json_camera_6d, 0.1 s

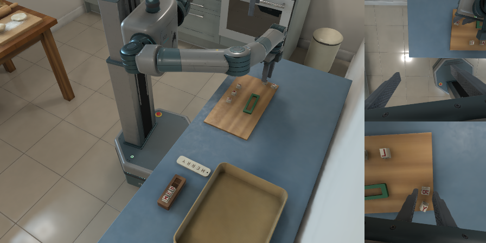R 433 -227 1602, 1 67 74, 68 -55 49, 37. L 363 -578 1573, 1 67 74, -37 69 -62, 128. Base. Camera 1890, -1 -67 -74
{"right": {"position": [0.433, -0.227, 1.602], "rotation": [-0.737, -0.492, 0.463, 0.676, -0.551, 0.490], "gripper": 0.037}, "left": {"position": [0.363, -0.578, 1.573], "rotation": [0.928, 0.269, -0.260, -0.374, 0.688, -0.622], "gripper": 0.128}, "base": [0.000, 0.000, 0.000]}

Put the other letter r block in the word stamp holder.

{"right": {"position": [0.433, -0.219, 1.611], "rotation": [-0.737, -0.492, 0.463, 0.676, -0.551, 0.490], "gripper": 0.037}, "left": {"position": [0.363, -0.578, 1.573], "rotation": [0.928, 0.269, -0.260, -0.373, 0.689, -0.621], "gripper": 0.128}, "base": [0.000, 0.000, 0.000]}
